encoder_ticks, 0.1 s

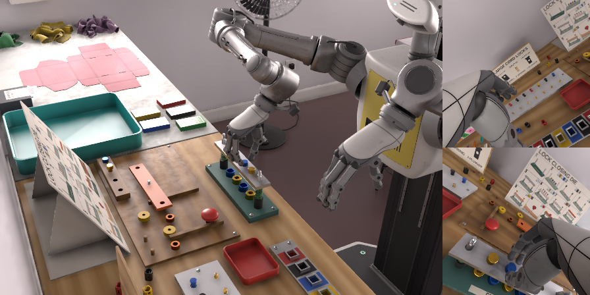R joints 93 58 -72 123 -112 88 -90, 518 -105 118, -1 0 -100, 100 -8 -1, 19, tips 15 31 134, 26 64 135, 7 67 135, -11 47 61. L joints 76 93 -38 134 90 -87 63, 518 319 296, 0 0 -100, -100 0 0, 104, tips 9 10 133, 25 -112 135, 7 -113 135, -11 -113 131. Torso joints 572. Base. Camera 1088 926 882, -37 -76 -53, -90 44 0
3105,2708,1231,3453,778,3054,1029,19,15,31,134,26,64,135,7,67,135,-11,47,61,2913,3102,1613,3569,3075,1053,2766,104,9,10,133,25,-112,135,7,-113,135,-11,-113,131,572,0,0,2048

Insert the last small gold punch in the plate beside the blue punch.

3112,2730,1240,3427,796,3046,989,32,14,25,134,26,74,136,7,75,135,-11,44,68,2914,3101,1613,3569,3074,1052,2766,104,9,10,133,25,-112,135,7,-113,135,-11,-113,131,572,0,0,2048
